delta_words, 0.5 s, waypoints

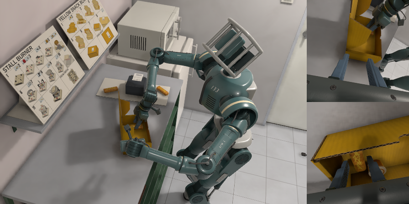R -39 1266 1307, -34 94 -6, 17 0 -99, 41. L -51 1133 1042, -9 64 76, 99 -4 15, 40. Base. Camera 1308, 3 64 77, 100 -5 0

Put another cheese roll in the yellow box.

R right 43 up 62 away 66 tipnear 1 cw 10 tipright 4 open 10 L right 0 tipaway 0 B500500500
